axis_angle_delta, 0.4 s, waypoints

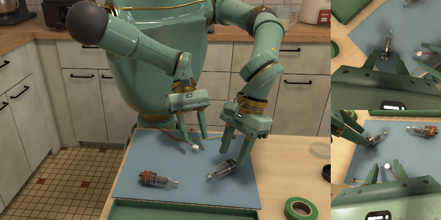R 486 -119 45, 65 -14 -75, -22 -98 -1, 43. L 603 -91 49, 1 -28 -96, -100 -6 1, 47. Camera 1011 -487 484, -77 41 -49, 48 88 -2

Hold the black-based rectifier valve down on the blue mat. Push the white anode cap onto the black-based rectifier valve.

right position: 0.3 -0.2 -2.6; rotation: -0.41 -0.82 0.40 0.2; gripper: 3.7
left position: -0.1 -0.2 -3.3; rotation: -0.05 0.18 0.98 0.3; gripper: 4.3
